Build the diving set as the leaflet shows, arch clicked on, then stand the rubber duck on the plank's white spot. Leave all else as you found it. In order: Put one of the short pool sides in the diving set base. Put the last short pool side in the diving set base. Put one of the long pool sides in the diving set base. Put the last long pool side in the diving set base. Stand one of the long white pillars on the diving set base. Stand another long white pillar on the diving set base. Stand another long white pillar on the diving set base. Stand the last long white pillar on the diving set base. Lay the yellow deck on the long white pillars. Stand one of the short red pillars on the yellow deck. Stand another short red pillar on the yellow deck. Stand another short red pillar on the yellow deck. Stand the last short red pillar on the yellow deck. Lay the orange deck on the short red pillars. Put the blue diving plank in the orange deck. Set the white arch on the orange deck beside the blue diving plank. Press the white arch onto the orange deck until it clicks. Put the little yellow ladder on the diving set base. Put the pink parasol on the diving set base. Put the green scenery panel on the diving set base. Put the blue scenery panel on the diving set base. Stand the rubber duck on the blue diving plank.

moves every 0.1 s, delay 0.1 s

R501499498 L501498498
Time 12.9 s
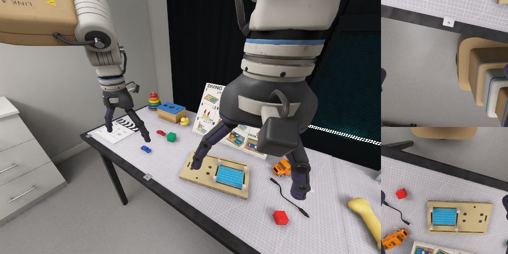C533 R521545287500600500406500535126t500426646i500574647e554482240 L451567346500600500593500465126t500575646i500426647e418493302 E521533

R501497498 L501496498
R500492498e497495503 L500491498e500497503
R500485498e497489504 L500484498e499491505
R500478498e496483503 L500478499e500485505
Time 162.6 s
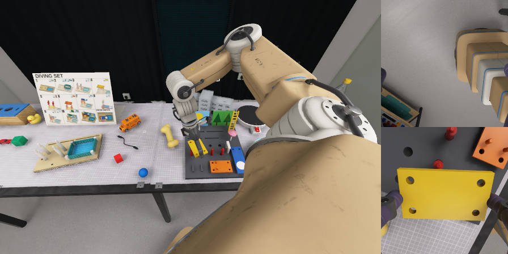C545 R508630351518598503539496408090t500447646i500553647e538532356 L370562224500600500565500576126t500575646i500426647e400491179 E450545

R494493522498482504500
R495493523498481504500i500466496
R495493522498482504500t500524498i500465496
R494493522498482504500
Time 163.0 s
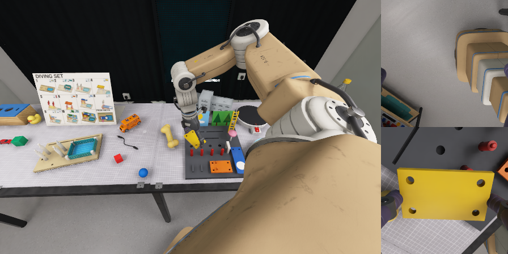C545 R505628360513599504560495420090t500447646i500553647e542530356 L370562224500600500565500576126t500575646i500426647e400491179 E450545

R494493522498482504500
R495493522499481504500
R495493522498481504500
R494493521498482504500e497502500
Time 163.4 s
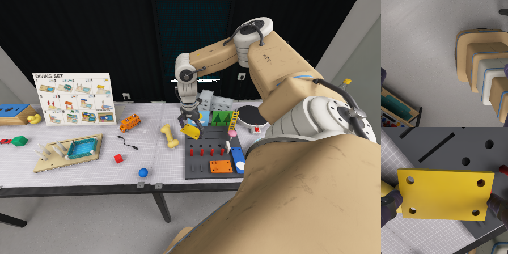C545 R502625371505600502582497442090t500447646i500553647e544529356 L370562224500600500565500576126t500575646i500426647e400491179 E450545

R495493519499484503500e495502500
R496494516499487503500e495502500
R497495510499490502500e495502500
R499497505500494501500e495502500
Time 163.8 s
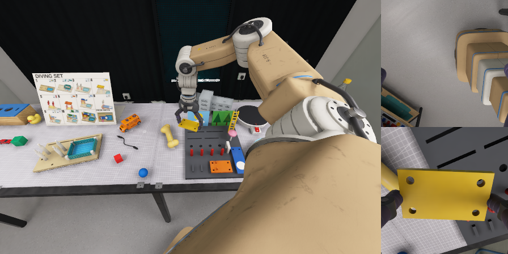C545 R500623379500600500592500461090t500447646i500553647e543529356 L370562224500600500565500576126t500575646i500426647e400491179 E450545

Re496501500
hold
hold
hold
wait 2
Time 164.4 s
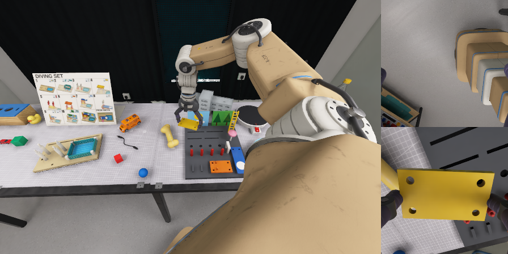C545 R500623380500600500593500464090t500447646i500553647e543529356 L370562224500600500565500576126t500575646i500426647e400491179 E450545

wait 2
B501500501
B505501506
B511503513
B516506520
B522508527
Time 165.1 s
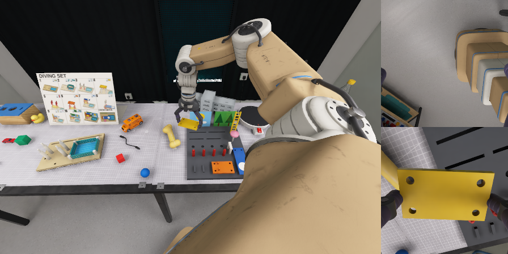C545 R499623380500600500593500464090t500447646i500553647e542529356 L370562224500600500565500576126t500575646i500426647e399491179 E450545

B527509533
B532510540
B535512544
R501498498 B538514548
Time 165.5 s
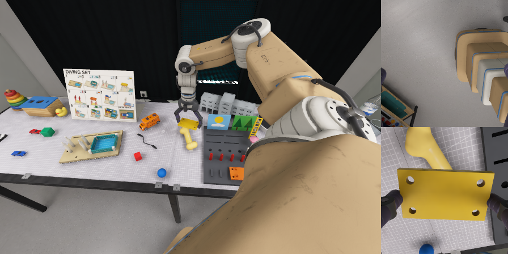C545 R499623380500600500593500464090t500447646i500553647e538529358 L370562224500600500565500576126t500575646i500426647e399491178 E450545

B541515551
B544515555
B545515556
B546516557
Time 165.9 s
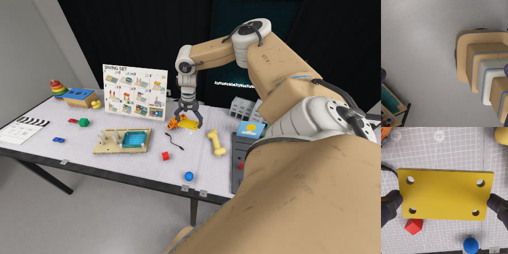C545 R500623380500600500593500464090t500447646i500553647e543529356 L370562224500600500565500576126t500575646i500426647e400491179 E450545

B545516556
B543516553
B541515551
B538513548
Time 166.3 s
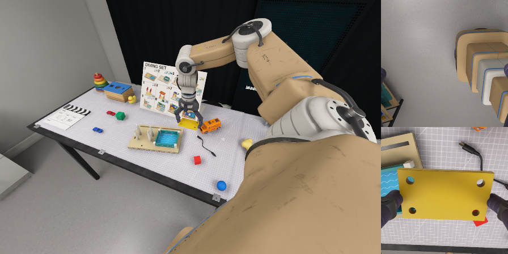C545 R500623379500600500593500464090t500447646i500553647e539529357 L370562224500600500565500576126t500575646i500426647e399491177 E450545

B535512544
B532511540
B527509533
B522507527
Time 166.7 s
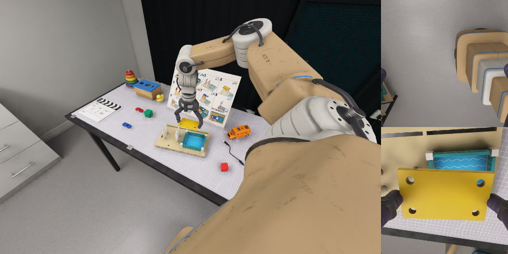C545 R500623379500600500593500464090t500447646i500553647e544529356 L370562224500600500565500576126t500575646i500426647e401491178 E450545

B516505520
B510503513
B505502505
hold
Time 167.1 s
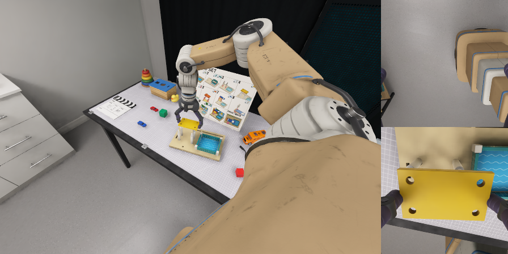C545 R500623379500600500593500464090t500447646i500553647e544529356 L371562224500600500565500576126t500575646i500426647e401491178 E450545

hold
hold
R495506499501499500500
R492513498501498500500
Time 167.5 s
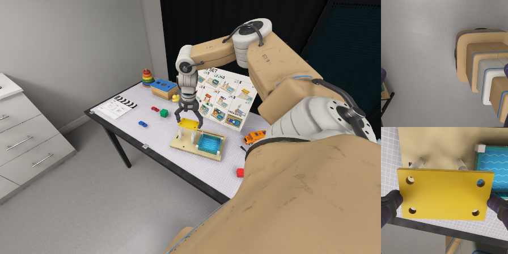C545 R500623380500600500593500464090t500447646i500553647e543529356 L370562224500600500565500576126t500575646i500426647e400491179 E450545

R494513498
R498509499
R500506499501500501500e499508501
R501504499e499508500
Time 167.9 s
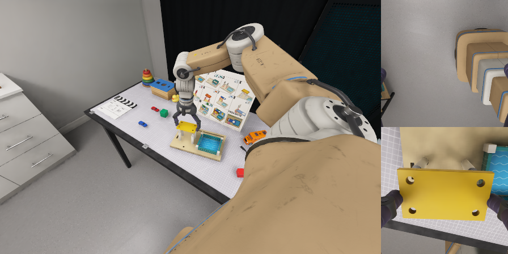C545 R498629379500600501594500466090t500447646i500553647e540532356 L370562224500600500565500576126t500575646i500426647e400491179 E450545

R501502498e499508500
Re498504500
hold
R501498499
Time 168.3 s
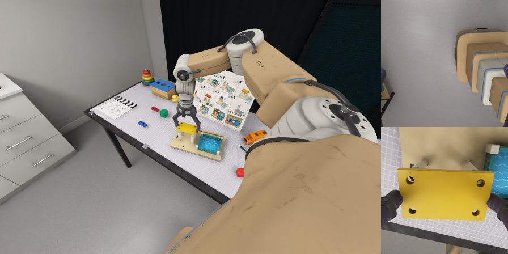C545 R497630379500600502594501466090t500447646i500553647e541535357 L370562224500600500565500576126t500575646i500426647e400491179 E450545

hold
hold
R500498499
hold
hold
R500499499
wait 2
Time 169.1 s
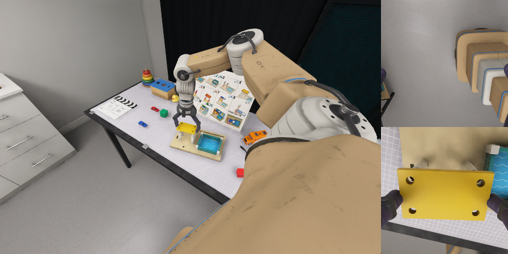C545 R497630380500600502594501466090t500447646i500553647e540535357 L370562224500600500565500576126t500575646i500426647e400491179 E450545

hold
R500500499
R500501499500500499500
R500502498
R500502498
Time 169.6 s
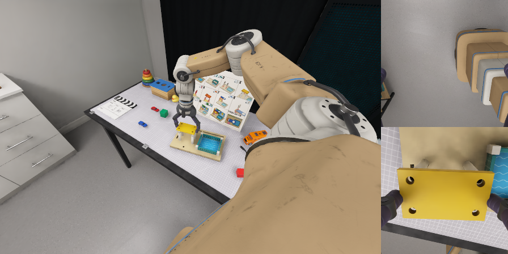C545 R497631380500600501594500466090t500447646i500553647e540535357 L370562224500600500565500576126t500575646i500426647e400491179 E450545

R501502499
R501503499
R501503499
R501504499
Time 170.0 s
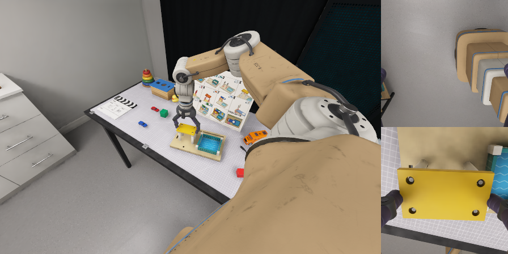C545 R497633380501600501594500466090t500447646i500553647e539536357 L370562224500600500565500576126t500575646i500426647e400491179 E450545

R501504499
R500504498
R500503498
R500502499
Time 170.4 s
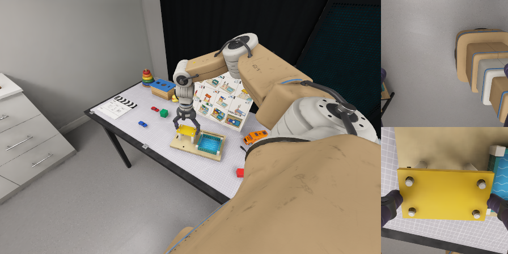C545 R497635380501600501594500466090t500447646i500553647e538537357 L370562224500600500565500576126t500575646i500426647e400491179 E450545

hold
hold
R501500499t500518500i500473499
Rt500506500i500491500
Rt500499500i500501500
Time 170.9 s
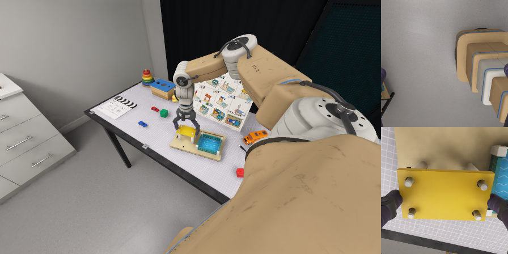C545 R497636380500600502594500466090t500447646i500553647e538538357 L370562224500600500565500576126t500575646i500426647e400491179 E450545

Rt500497500i500503500
Rt500495500i500504500
Rt500493500i500506500
Rt500496500i500503500
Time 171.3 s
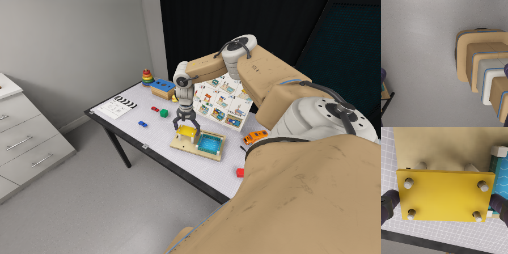C545 R497636380501600501594500466099t500442646i500557647e538538357 L370562224500600500565500576126t500575646i500426647e400491179 E450545

hold
R500496498
R500485498
R502474497500501500500t500509500i500494500
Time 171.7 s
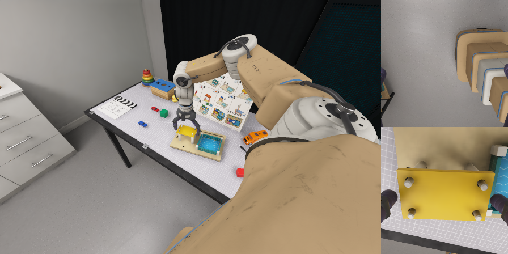C545 R497635379501600501594500466104t500439646i500560647e538538357 L370562224500600500565500576126t500575646i500426647e400491179 E450545

R508468490500506500500t500515500i500488500
R515468480500511500500i500488500
R521479473500515500500t500506500i500488500
R523493470499517500500t500502500i500488500
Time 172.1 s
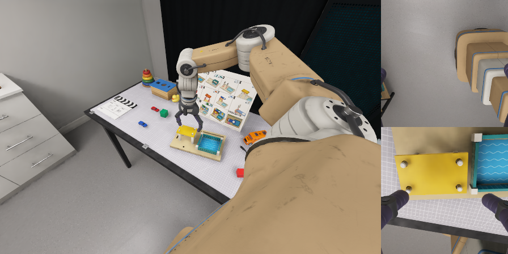C545 R501623374500600502590501456079t500453646i500548647e546532357 L370562224500600500565500576126t500575646i500426647e400491179 E450545

R524503469499518500500t500502500i500488500
R523507470499517500500t500506500i500488500
R522510471499516500500t500508500i500488500
R519512475498514500500t500511500i500488500e513506497
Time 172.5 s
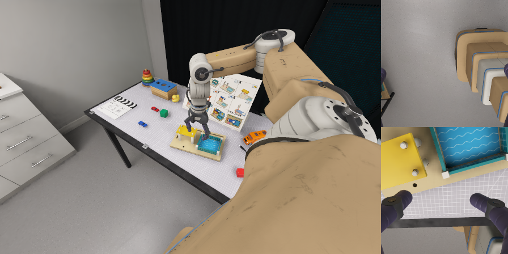C545 R510625362500600502576501435061t500458646i500535647e558534356 L370562224500600500565500576126t500575646i500426647e400491179 E450545

R514510481499511500500t500512500i500488500e507503498
R509506487499507500500t500512500i500493500
R505502492499504500500t500512500i500495500
Rt500503499i500495499
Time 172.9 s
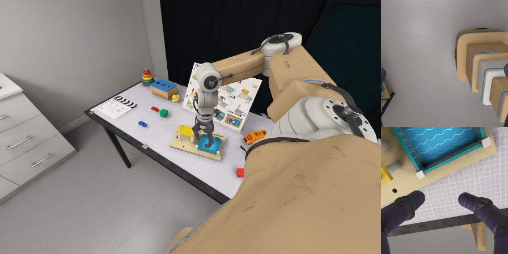C545 R516629355500600500566500425034t500472646i500523647e563536355 L370562224500600500565500576126t500575646i500426647e400491179 E450545

Rt500513496i500478492
Rt500504499i500495498
Rt500516495i500481492
Rt500498502i500510504
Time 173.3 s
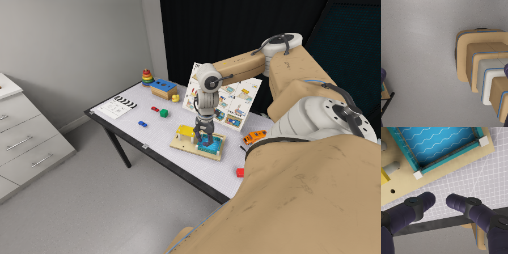C545 R516629355500600500565500424012t500482644i500510643e563536355 L370562224500600500565500576126t500575646i500426647e400491179 E450545

B498500497
B492498488
B482495475
B472493462
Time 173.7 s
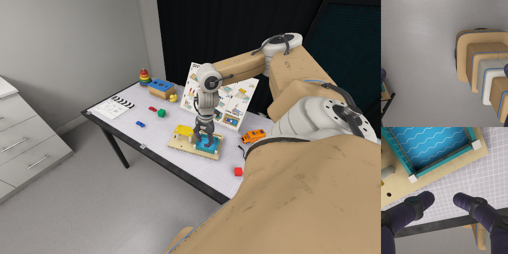C545 R516629354500600500565500424021t500481646i500518646e563536355 L370562224501600500565500576126t500575646i500426647e401491178 E450545

B464492450
B457491439
B451490432
B447490427
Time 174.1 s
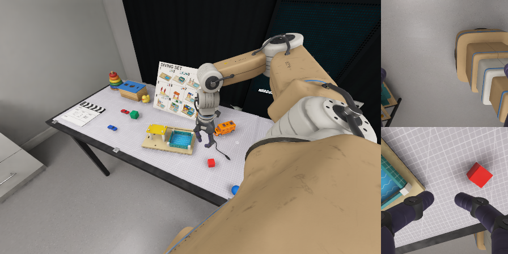C545 R516629354500600500565500424022t500480646i500519646e564536354 L371562224500600500565500576126t500575646i500426647e400491178 E450545

B444489422
B445489423
B445489424
B450490431
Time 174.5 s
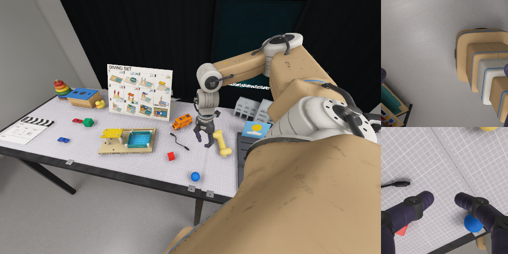C545 R516629354500600500565500424022t500480646i500519646e557536357 L370562224500600500565500576126t500575646i500426647e399491177 E450545

B455491438
B463492448
B471493460
B480495473
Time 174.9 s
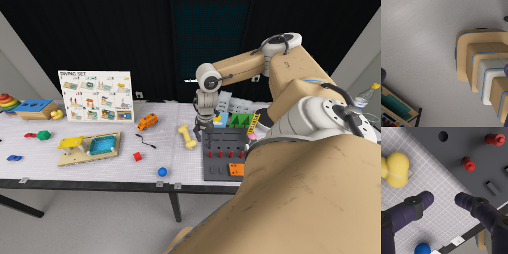C545 R515629355500600500565500424022t500480646i500519646e559536357 L369562224500600500565500576126t500575646i500426647e398491179 E450545

B490498486
hold
hold
hold
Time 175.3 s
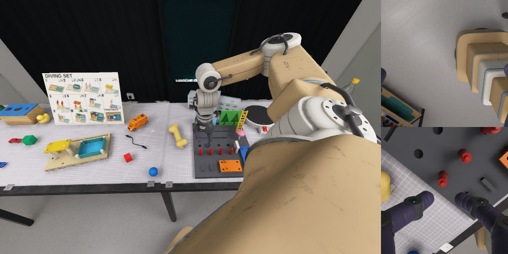C545 R515629355500600500565500424022t500480646i500519646e562536355 L369562225500600500565500576126t500575646i500426647e400491180 E450545

hold
hold
hold
hold
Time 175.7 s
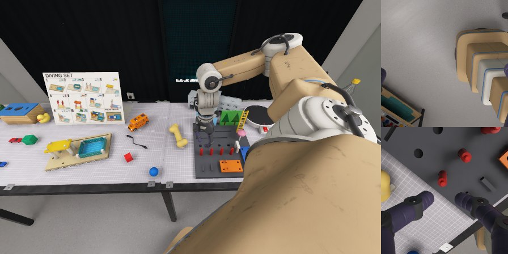C545 R516629355500600500565500424022t500480646i500519646e563536355 L370562224500600500565500576126t500575646i500426647e400491179 E450545

hold
hold
hold
R500511499
R499523500
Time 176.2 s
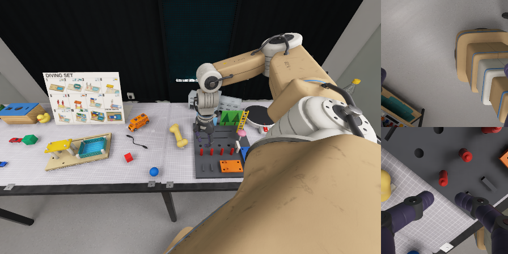C545 R516629355500600500565500424022t500480646i500519646e563536355 L370562224500600500565500576126t500575646i500426647e400491179 E450545

R500528500
R500525499
R501520498
R501513499
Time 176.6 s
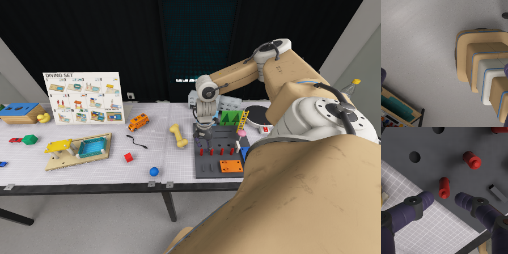C545 R515640355501600500565499424022t500480646i500519646e560540356 L370562224500600500565500576126t500575646i500426647e400491179 E450545

R500506499
R500501499
hold
Rt500504500i500495500
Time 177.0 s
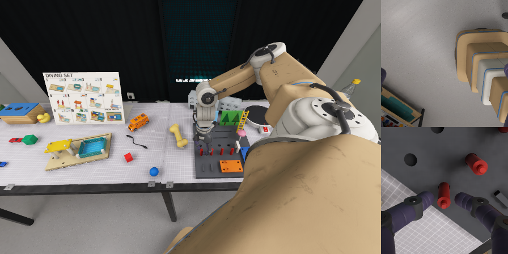C545 R515644355500600500565500424022t500480646i500519646e559542356 L370562224500600500565500576126t500575646i500426647e400491179 E450545

hold
Rt500504500i500495500
Rt500504500i500495500
Rt500504500i500495500
Rt500502500i500499500
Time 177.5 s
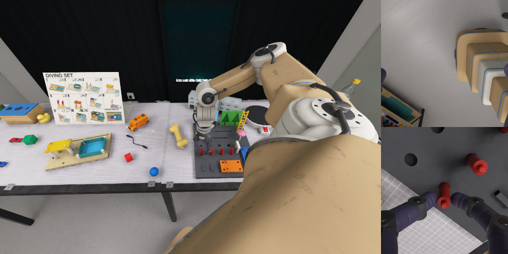C545 R515644355500600500565500424012t500485646i500514647e559542356 L370562224500600500565500576126t500575646i500426647e400491179 E450545

Rt500511495i500482492
Rt500523487i500465478
Rt500532480i500456466
Rt500530481
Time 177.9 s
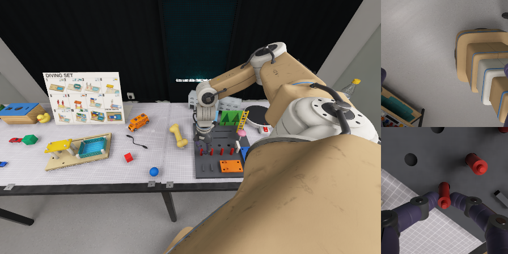C545 R515644355500600500565500424008t500487645i500511646e559542356 L370562224500600500565500576126t500575646i500426647e400491179 E450545

Rt500530481i500456467
hold
hold
R500491499
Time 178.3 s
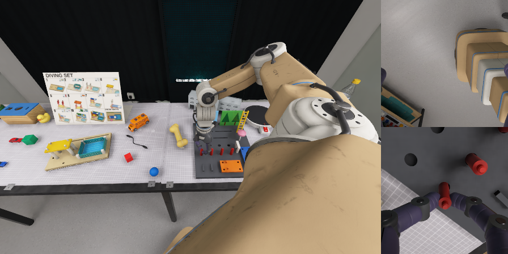C545 R515644355500600500565500424006t500488644i500511646e559542356 L370562224500600500565500576126t500575646i500426647e400491179 E450545

R500482500
R497474505500503500500
R493470511500507500500
R488470520500512500500
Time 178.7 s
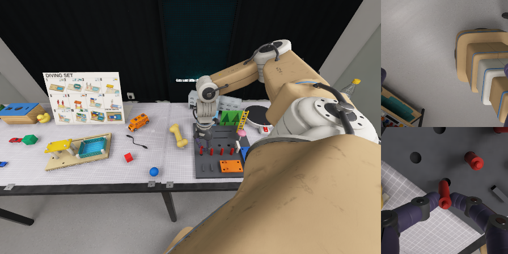C545 R515638356500600500564500423006t500488644i500511646e561540355 L370562224500600500565500576126t500575646i500426647e400491179 E450545

R485474526500515499500
R482475530500516499500e477485503
R483476529500516500500
R483476529500517500500
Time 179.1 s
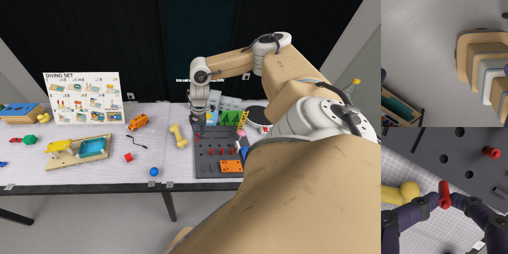C545 R510628365500600500550500413006t500488644i500511646e556535356 L370562224500600500565500576126t500575646i500426647e400491179 E450545

R483476528500517500500
R484478526501514500500e472486499
R487481522501512500500
R491486515501509500500
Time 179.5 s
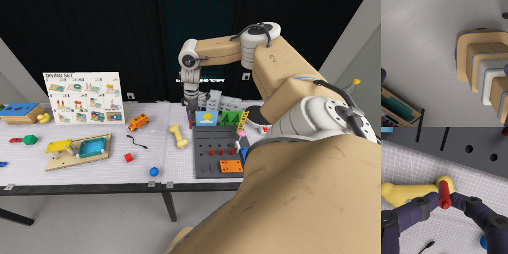C545 R502619378500600499528499404006t500488644i500511646e546529356 L370562224500600500565500576126t500575646i500426647e400491179 E450545

R494490510501506500500
R497494505501503500500
hold
hold
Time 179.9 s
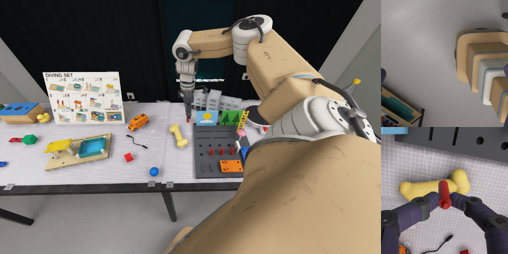C545 R499613384500600500516500401006t500488644i500511646e541527356 L370562224500600500565500576126t500575646i500426647e400491179 E450545

hold
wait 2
R501499498
R502499498
hold
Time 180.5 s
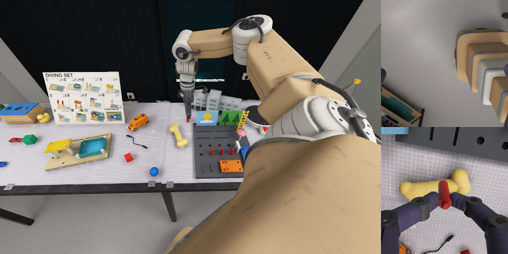C545 R499613384500600500516500401006t500488644i500511646e541527356 L370562224500600500565500576126t500575646i500426647e400491179 E450545

hold
hold
B501500502
B505502507
B511503514
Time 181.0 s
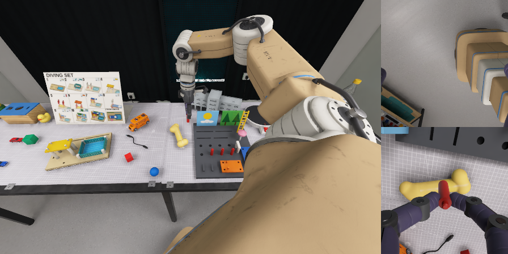C545 R499613384500600500516500401006t500488644i500511646e542527356 L370561224500600500565500576126t500575646i500426647e400491179 E450545

B517505522
B523507529
B528509536
B532510542
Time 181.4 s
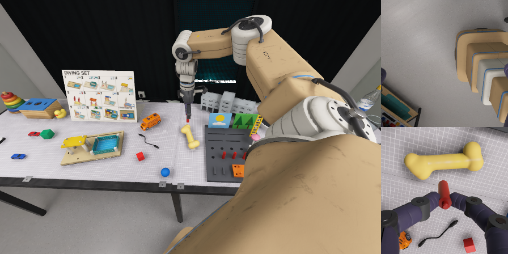C545 R498614384500600500516500401006t500488644i500511646e544527355 L370562224500600500565500576126t500575646i500426647e400491180 E450545

B536512547
B539513551
B541514555
B544515558
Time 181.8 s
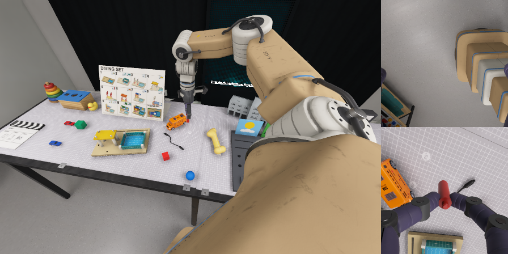C545 R499614384500600500516500401006t500488644i500511646e546527354 L370562224500600500565500576126t500575646i500426647e401491180 E450545

B544515558
B543515557
B543515556
R501498498 B541514554
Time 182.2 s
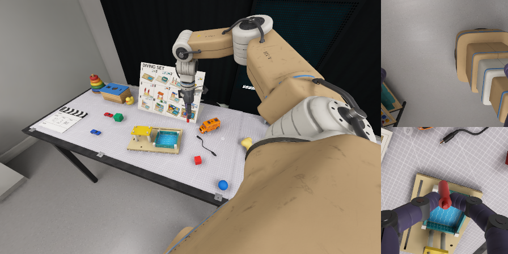C545 R499614384500600500516500401006t500488644i500511646e547527354 L370562224500600500565500576126t500575646i500426647e402491179 E450545

B538513550
B535512546
B532510542
B527508535
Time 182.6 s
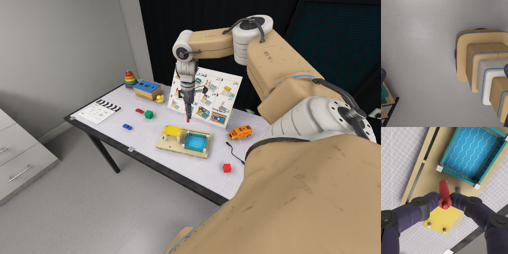C545 R499614384500600500516500401006t500488644i500511646e546527354 L370562224500600500565500576126t500575646i500426647e402490179 E450545

B522507529
B516505520
B510503513
Rt500529483i500456466
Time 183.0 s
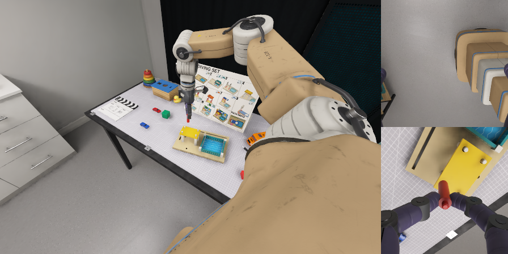C545 R499613384500600500516500401006t500488644i500511646e544527355 L371562224500600500565500576126t500575646i500426647e401490178 E450545

hold
hold
hold
hold
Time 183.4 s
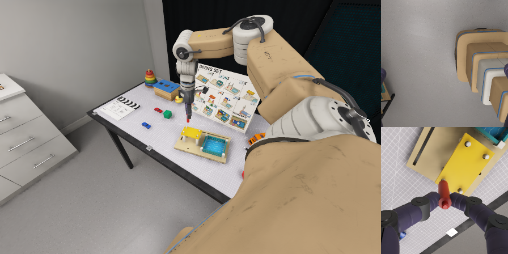C545 R499613384500600500516500401006t500488644i500511646e542527356 L370561224500600500565500576126t500575646i500426647e400491178 E450545

hold
hold
hold
R496506499498500500500
